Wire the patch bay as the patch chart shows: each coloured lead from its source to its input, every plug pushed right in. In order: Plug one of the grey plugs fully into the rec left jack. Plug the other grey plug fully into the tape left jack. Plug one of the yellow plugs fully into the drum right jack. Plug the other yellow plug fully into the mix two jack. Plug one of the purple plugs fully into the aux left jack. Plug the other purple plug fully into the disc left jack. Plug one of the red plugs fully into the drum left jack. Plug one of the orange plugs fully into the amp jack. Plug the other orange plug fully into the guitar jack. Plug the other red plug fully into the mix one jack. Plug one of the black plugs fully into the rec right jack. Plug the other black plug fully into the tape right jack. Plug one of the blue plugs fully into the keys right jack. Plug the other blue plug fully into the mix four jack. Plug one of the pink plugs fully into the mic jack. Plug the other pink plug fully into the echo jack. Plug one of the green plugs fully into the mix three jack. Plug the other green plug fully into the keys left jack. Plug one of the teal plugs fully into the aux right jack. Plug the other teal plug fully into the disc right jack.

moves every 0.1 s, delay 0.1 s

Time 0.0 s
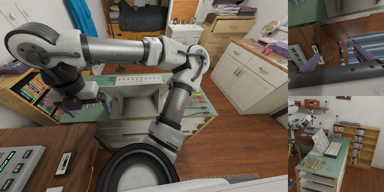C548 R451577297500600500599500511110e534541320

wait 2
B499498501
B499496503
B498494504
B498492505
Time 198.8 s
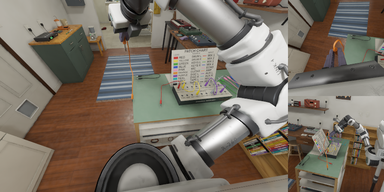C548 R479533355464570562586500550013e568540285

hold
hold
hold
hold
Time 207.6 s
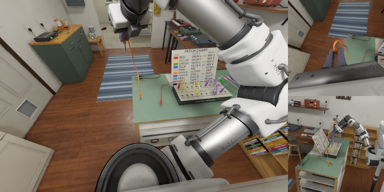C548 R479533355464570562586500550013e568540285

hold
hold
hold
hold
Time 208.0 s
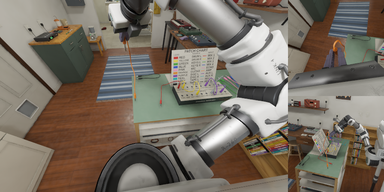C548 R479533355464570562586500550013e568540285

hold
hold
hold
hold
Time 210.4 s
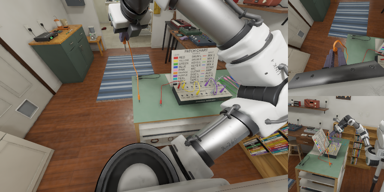C548 R479533355464570562586500550013e568540285

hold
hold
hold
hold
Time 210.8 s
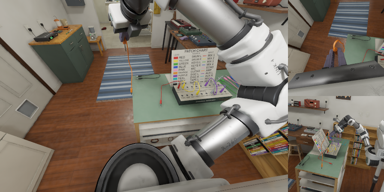C548 R479533355464570562586500551013e568540285

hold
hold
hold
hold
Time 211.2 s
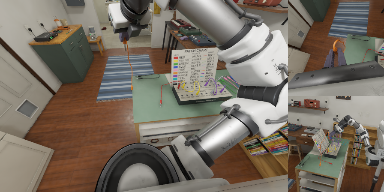C548 R479533355464570562586500551013e568540285

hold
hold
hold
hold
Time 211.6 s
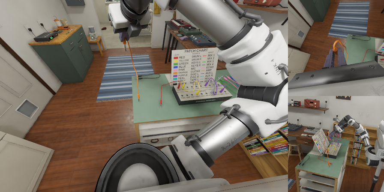C548 R479533355464570562586500550013e568540285

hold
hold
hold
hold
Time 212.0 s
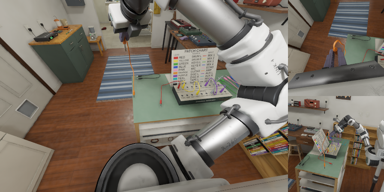C548 R479533355464570562586500550013e568540285

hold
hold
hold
R505507501501501500500
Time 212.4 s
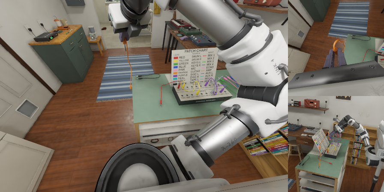C548 R479533355464570562586500551013e568540285

R512515504502502501500
R523522511503505502500
R533524518504507502500e517526485
R541519527504508502500e515524485
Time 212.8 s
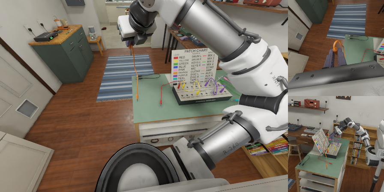C548 R488541359467567567589500545013e574548281

R545512536504508502500e511521490
R544506543504508501500e506515498
R540506545503508501500e502511504
R533514543502508501500e500510507
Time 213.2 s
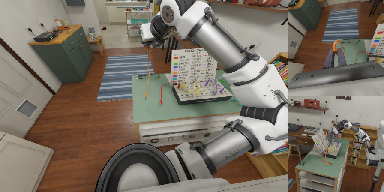C548 R504545374472563573593500536013e577554278

R526525538502508500500e500512507
R523537526501507500500e505519499
R523546511500506500500e509525490
R530549498500506500500e513531479
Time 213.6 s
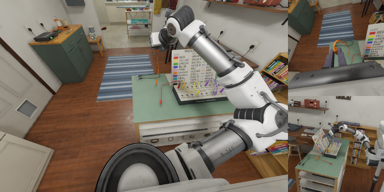C548 R516557387480562576597500526013e578560280

R537547492499505500500e514531471
R543543488499504500500
R547539487498504499500
R550533486498504499500e508526464
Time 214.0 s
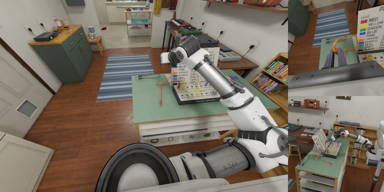C548 R532577383485562577598500519013e583573269

R554526485498504500500e505521466
R557520484498503500500e503517467
R558516484497503500500e502514469
R558516484e500513474
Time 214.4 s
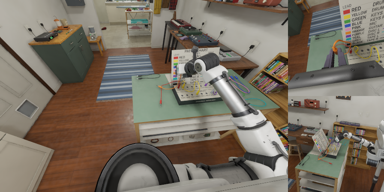C548 R555588377489564576599500514013e585584255

R555520485e499516475
R547530488499501499500
R536541490
R523546494
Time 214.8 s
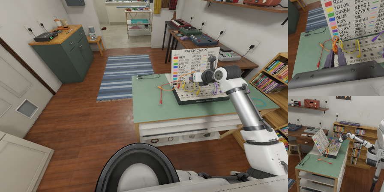C548 R578601370491566574599500512013e584593243

R513546497e494525490
R506539498
R502530499
R500521500
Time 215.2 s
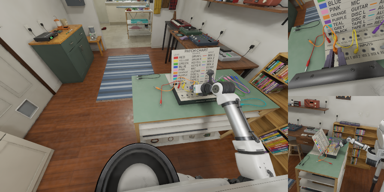C548 R582617369491566574599500512013e582603239

R500513500
R500506500
hold
hold
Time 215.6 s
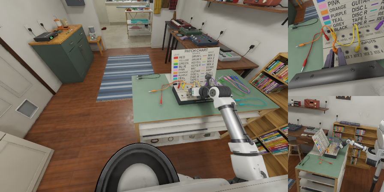C548 R582621369491566574599499512013e581605239

hold
hold
R499501500501500501500
R498503501502500501500
R498504502502500500500
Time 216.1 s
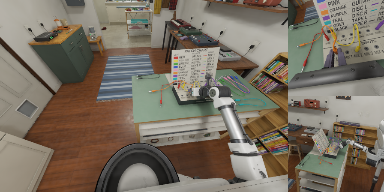C548 R581621369491565575599500512013e581606239

R499504502
R500504503501500500500
R500504503
R500503503
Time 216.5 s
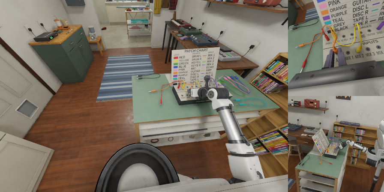C548 R581623371491564576599500512013e580608239

R500503503
R500503502
R500504500
R501505499
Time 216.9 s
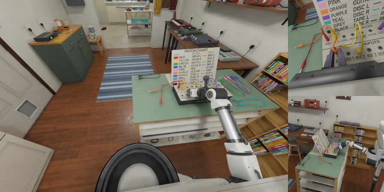C548 R581624371491564576599500512013e580609240

R500508499
R500510499
R500513500
R500515500
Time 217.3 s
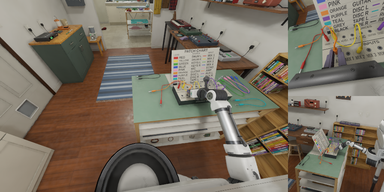C548 R581624371491562578599500512013e580610239

R500518500e501498501
R500520501e501499502
R501502502500500500500e500501501
Re499502502
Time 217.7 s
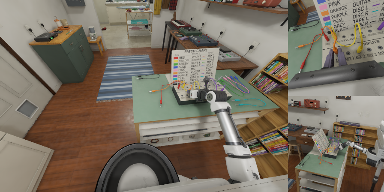C548 R582626371491562578599500512014e580611239

hold
hold
R500500500
hold
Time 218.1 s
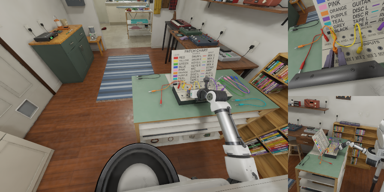C548 R581625371491561579599499512013e579611239

hold
R500497500
R500496500
R500495498
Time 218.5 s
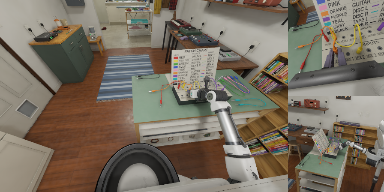C548 R581624371491561579599500512013e579611239

R500497496502500501500
R501498495503500501500
R501500497503500501500
R500502500
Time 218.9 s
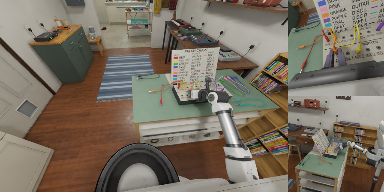C548 R582623370490558581599500512013e578613236

R499504502
R500504503
R500504503
R500503503
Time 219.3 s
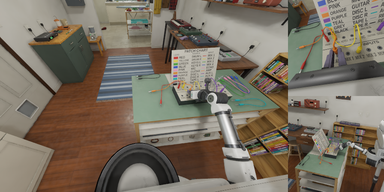C548 R582625371490558581599500512013e578614237

R500503502
R500504500
R500506499
R500508500
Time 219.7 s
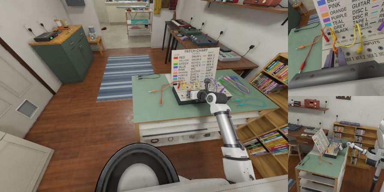C548 R582625371490558581599500512013e578614237

R500507501
hold
hold
hold
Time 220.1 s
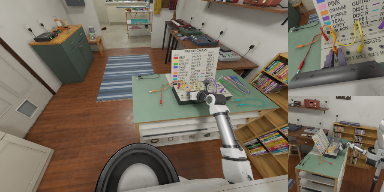C548 R582627371490558581599500512013e577615237

R500502500
R500504500
R500506500
R500507500
R500508501
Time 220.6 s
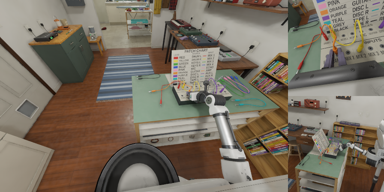C548 R582629371490558581599500512013e577616237

R500507500
R500508500
R500509501e500500499
R500512501
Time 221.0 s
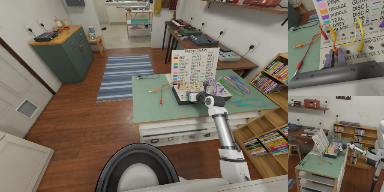C548 R582630371490557582599500512013e576617237

R500513501
R500515500
R500512500
R500510500
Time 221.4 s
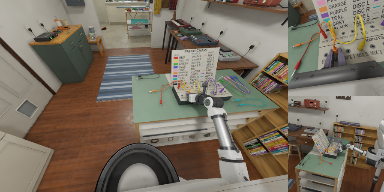C548 R582632371490557582599500512013e576618236

hold
hold
R500504500499500500500
R500500499499500500510
R500500499499500500508
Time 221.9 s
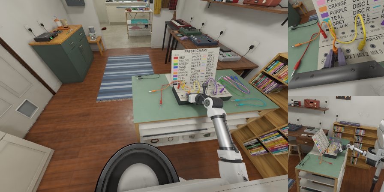C548 R582632371490557582599500512013e575619236

hold
R500499499500500500500
R500499499
R501496496
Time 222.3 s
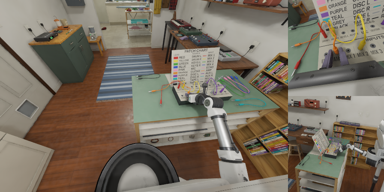C548 R581632371490557582599500512021e575619236

R501491490
R502482480
R503473471499501500509e502486476
R504461468496504500500e507474476
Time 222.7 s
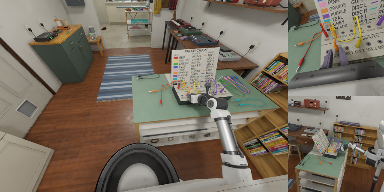C548 R582627364491557582599500512021e575618232

R502452470492507500500e510469486
R496445481487512500500e518452504
R489443493483516500500e523432523
R477447507480519501500e522419544
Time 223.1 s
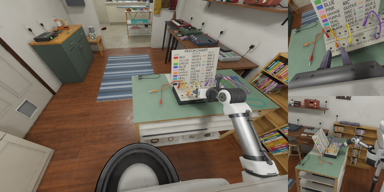C548 R581603354503570571600501495030e582596229

R467456517479521502500
R459470527478521504500
R454484533479521506500
R453499535480521507500e481456583
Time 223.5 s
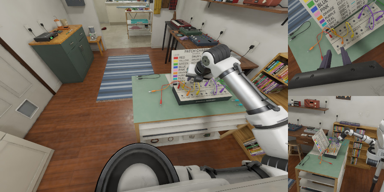C548 R567590363515587547595501469030e586572250

R455511535480521508500
R460521533481521510500
R463529531482521512500
R468536528483520514500
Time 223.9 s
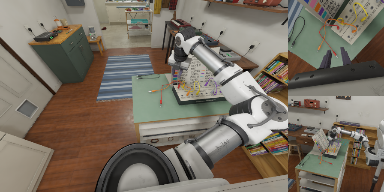C548 R549595377511598515581500441030e576559284

R471539526484520515500e473522547
R476542523485520516500e475525539
R479542520486520517500e477528532
R482541518488520519500e481532524
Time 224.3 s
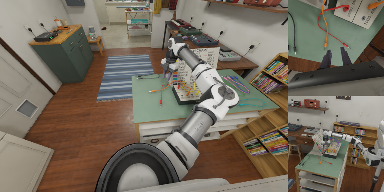C548 R537612388489599491560499420030e564568305

R484539516490520519500e485533516
R486536514492520519500e489532510
R489534512493518518500
R492526509495513514500
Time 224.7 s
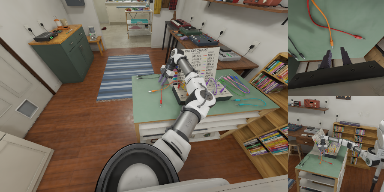C548 R530630395455588485531499405030e556584314

R495517506498509509500
R498508503
R500503501500501501500
R500500500
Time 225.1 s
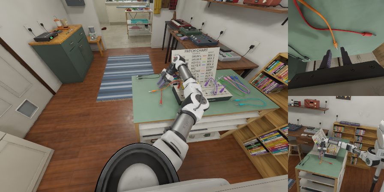C548 R529635396447584487524500403030e555589314

hold
hold
hold
Re502493498
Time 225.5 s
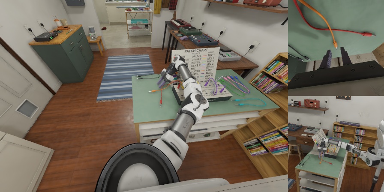C548 R529635396447584487524500403030e555589314

Re503485499
Re503478499
R500500500e502477499
R500500500e500477501
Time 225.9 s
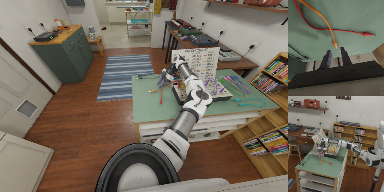C548 R529634396447584487524500403030e556583314

hold
R500500500500500501500
hold
hold
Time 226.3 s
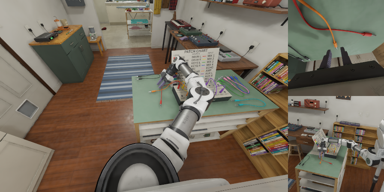C548 R529636396447584487524500403030e556579314

hold
hold
Re482444510
R500500500500501500500e475433513
hold
